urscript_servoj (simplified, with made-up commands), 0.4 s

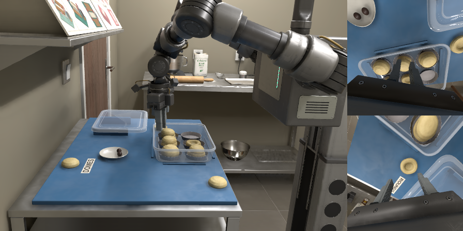R joints 118 19 -126 108 -57 17 -143, 506 -173 87, 0 0 -100, 66 75 0, 65. L joints 113 -1 -119 90 -62 27 -24, 506 25 88, -6 3 -100, -42 -91 0, 22. Torso joints 740. Base. Camera 531 1061 430, -6 -96 -28, -100 5 4
right: servoj([2.0579, 0.3304, -2.2026, 1.8892, -1.0030, 0.2995, -2.4901])
right: rq_move(103)
left: servoj([1.9758, -0.0245, -2.0725, 1.5792, -1.0820, 0.4665, -0.4120])
left: rq_move(203)
set_torso([0.740])
set_base([0.000, 0.000, 0.0000])

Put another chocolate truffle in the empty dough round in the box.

right: servoj([2.0465, 0.2849, -2.1813, 1.8689, -1.0042, 0.3061, -2.4570])
left: servoj([2.0137, 0.0197, -2.1486, 1.6154, -0.9599, 0.3890, -0.7250])
set_base([0.000, 0.000, -0.0001])
